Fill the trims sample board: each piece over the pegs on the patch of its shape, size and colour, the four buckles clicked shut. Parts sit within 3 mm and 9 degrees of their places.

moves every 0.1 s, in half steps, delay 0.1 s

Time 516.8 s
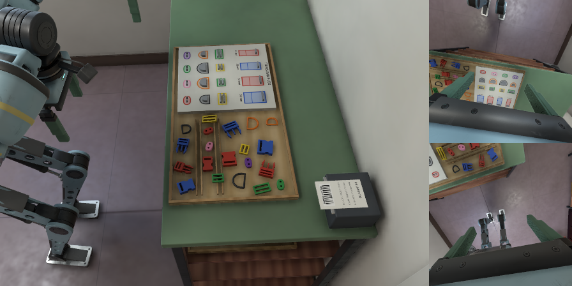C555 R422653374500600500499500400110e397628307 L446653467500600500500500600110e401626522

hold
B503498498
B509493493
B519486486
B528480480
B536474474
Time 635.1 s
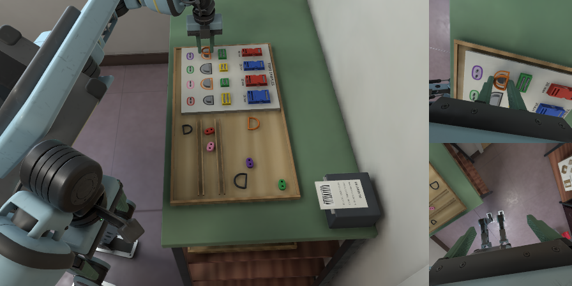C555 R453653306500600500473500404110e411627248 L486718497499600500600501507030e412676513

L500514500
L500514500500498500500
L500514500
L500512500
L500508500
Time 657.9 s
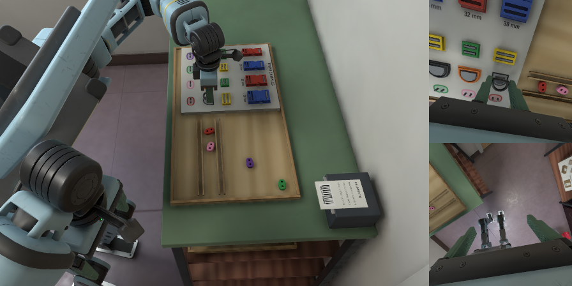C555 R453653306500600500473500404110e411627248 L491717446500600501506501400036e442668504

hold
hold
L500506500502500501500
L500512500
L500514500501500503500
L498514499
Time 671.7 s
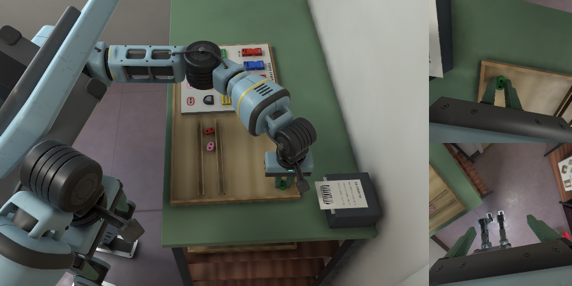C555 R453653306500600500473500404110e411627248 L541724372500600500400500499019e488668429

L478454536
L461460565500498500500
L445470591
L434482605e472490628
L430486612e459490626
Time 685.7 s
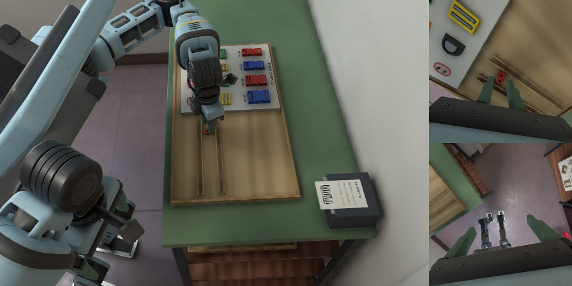C555 R453653306500600500473500404110e411627248 L491720417500600500544501410028e464667489

L500524500
L500518500
hold
L500504500500500500472
hold
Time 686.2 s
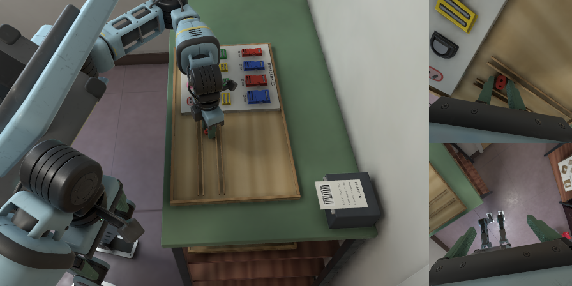C555 R453653306500600500473500404110e411627248 L490725417500600500544501410028e464668489

hold
hold
L500498500
L500490500
L499478502
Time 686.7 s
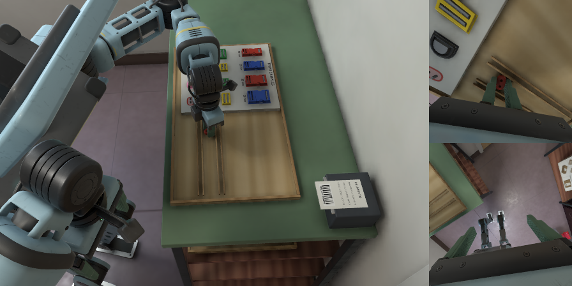C555 R453653306500600500473500404110e411627248 L490724417500600500544501410019e464668489

L495464509500496500500
L489456519500486500500
L483462534500466500500
L474476547500448500500
L472486553500436500500
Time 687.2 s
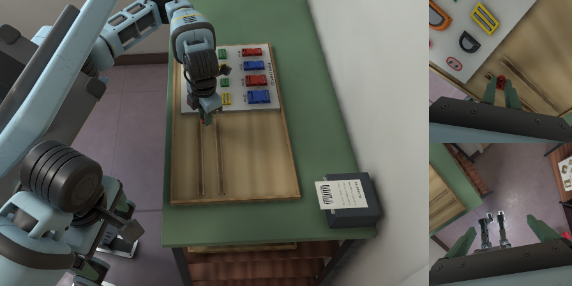C555 R453653306500600500473500404110e411627248 L487715424500600500563500423019e457666495

L470494554501430503500
L470498554501428503500
L471502555500428500500
L471506555500430500500
L473510552502434501500
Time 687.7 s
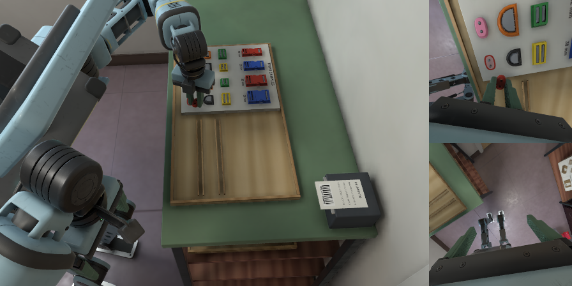C555 R453653306500600500473500404110e411627248 L478715440500600500599500484019e441668505

L480512539502448501500
L486512524500464500500
L494508510500482500500
hold
hold
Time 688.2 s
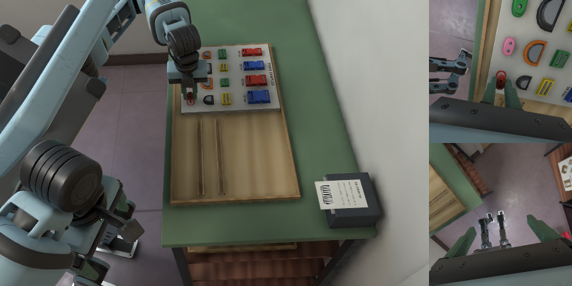C555 R453653306500600500473500404110e411627248 L476717444499600500600501506019e434669508

hold
L500504500
L500510500497500501500
L500514500
L500514500498500499500
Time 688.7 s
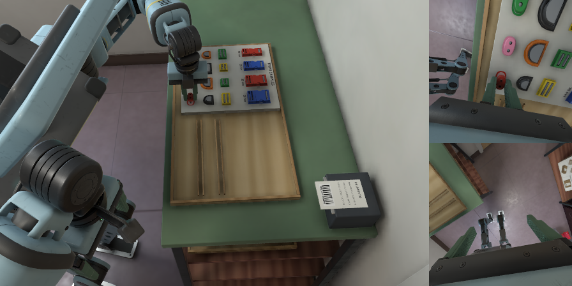C555 R453653306500600500473500404110e411627248 L476719444499600499600501506019e433669508

L500514500
L500514500
L500508500
L500504500500500500510
hold
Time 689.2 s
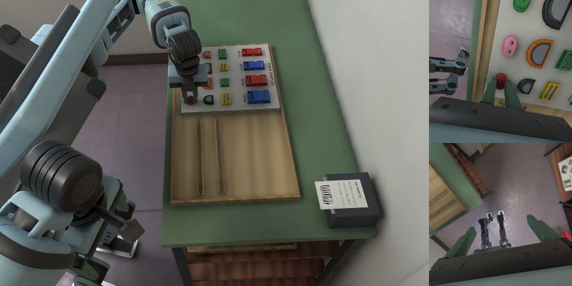C555 R453653306500600500473500404110e411627248 L476721444500600499600500506019e433669508

hold
hold
L500498500
L500490500
L500476500
L500454500
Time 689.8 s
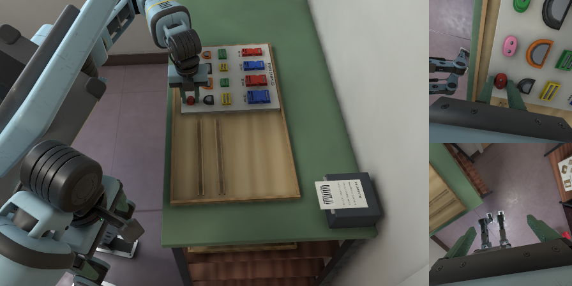C555 R453653306500600500473500404110e411627248 L476719444500600499600500506029e433669508

L500432500
L498416499
L500408500502500501540
L500412500502500501540
L500424500500500500540
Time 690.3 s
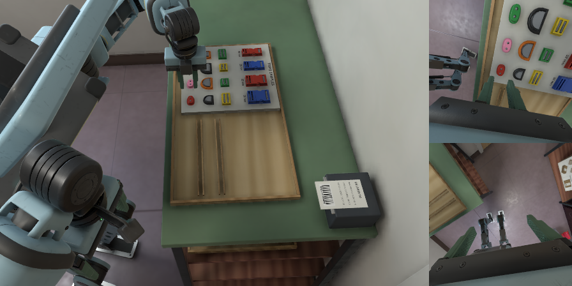C555 R453653306500600500473500404110e411627248 L476697444500600500600500506047e437666507

L498444499501500498540
L500466500503500499540
L500486500502500501535
L500496500
hold
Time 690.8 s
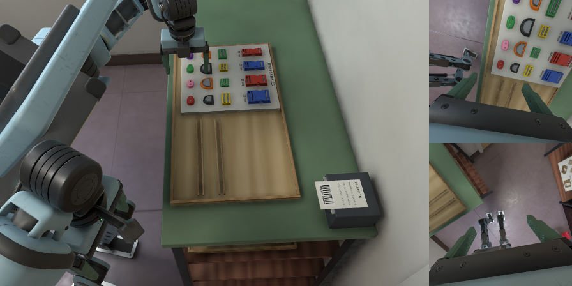C555 R453653306500600500473500404110e411627248 L476689444500600500600500506110e440664505

hold
hold
hold
hold
hold
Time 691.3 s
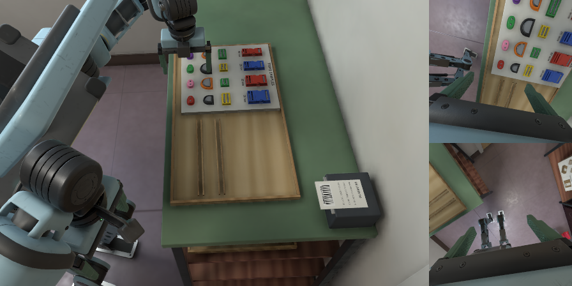C555 R453653306500600500473500404110e411627248 L476689444500600500600500506110e440664505

hold
hold
hold
hold
hold
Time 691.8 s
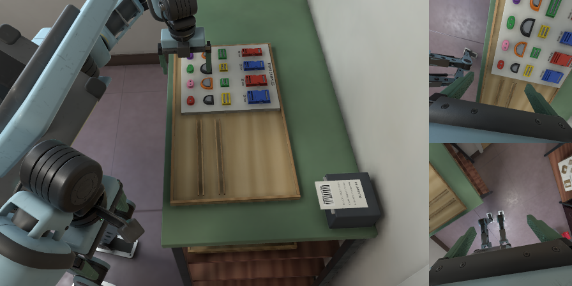C555 R453653306500600500473500404110e411627248 L476689444500600500600500506110e440664505

done
